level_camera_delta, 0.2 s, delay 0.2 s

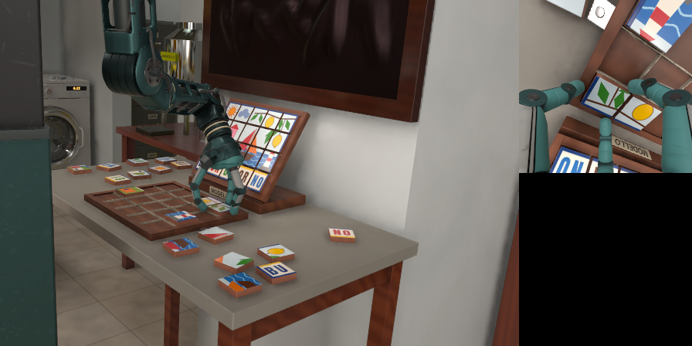R -62 364 1131, 5 100 1, -67 2 74, 67, tips 0 -41 152, 37 21 152, -37 21 152. Base. Camera 1195, 2 24 97, 100 -6 0

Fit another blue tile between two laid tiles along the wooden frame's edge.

R500490500500500500502t500497501i501500500m499500500 B500500500
